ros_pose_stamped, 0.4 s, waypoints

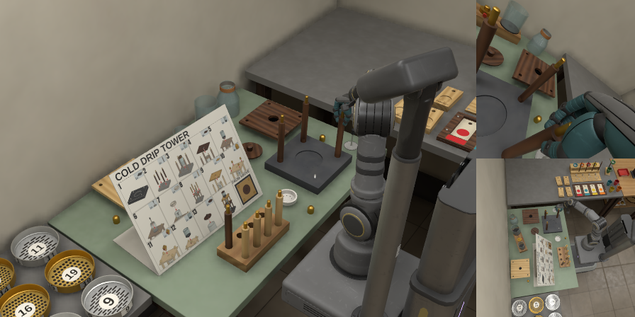R 324 -339 170, 0 1 -100, 88 -48 -1, 11, tips 10 28 103, 20 52 105, 4 51 105. Base. Camera -352 1017 1237, 48 -61 -63, -79 -62 -1
pose: {position: {x: 0.3242, y: -0.3387, z: 0.1701}, orientation: {x: -0.861, y: -0.509, z: 0.000, w: 0.004}}
gripper: {position: 0.0111}
thumb: {thumb_x: 0.0103, thumb_y: 0.0276, thumb_z: 0.1034}
index: {index_x: 0.0202, index_y: 0.0516, index_z: 0.1047}
middle: {middle_x: 0.0039, middle_y: 0.0510, middle_z: 0.1048}
base: {forward: 0.0000, left: 0.0000, turn_left: 0.000}

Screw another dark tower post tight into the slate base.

pose: {position: {x: 0.3247, y: -0.3389, z: 0.1709}, orientation: {x: -0.975, y: -0.223, z: 0.001, w: 0.002}}
gripper: {position: 0.0000}
thumb: {thumb_x: 0.0149, thumb_y: 0.0397, thumb_z: 0.0995}
index: {index_x: 0.0183, index_y: 0.0450, index_z: 0.1029}
middle: {middle_x: 0.0050, middle_y: 0.0436, middle_z: 0.1018}
base: {forward: -0.0001, left: 0.0001, turn_left: 0.000}
